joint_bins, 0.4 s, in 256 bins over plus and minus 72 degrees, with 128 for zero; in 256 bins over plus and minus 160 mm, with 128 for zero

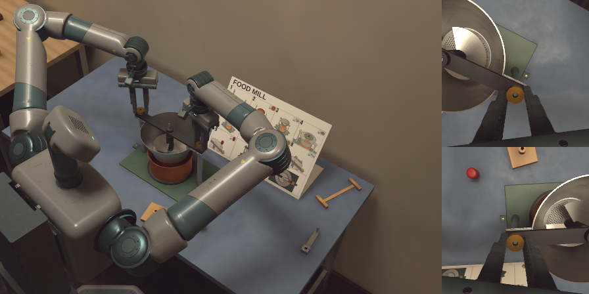R joints 112 17 -96 102 111 -86 -93, 534 3 220, 0 0 -100, 6 100 0, 27. L joints 133 49 -122 119 -66 80 102, 499 271 220, 0 1 -100, -67 75 0, 29. Torso joints 620. Base. Camera -331 -862 1498, 51 46 -73, 70 -72 4

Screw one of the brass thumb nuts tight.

137 126 116 128 135 138 212 36 120 130 139 128 125 134 41 0 128 128 128 128
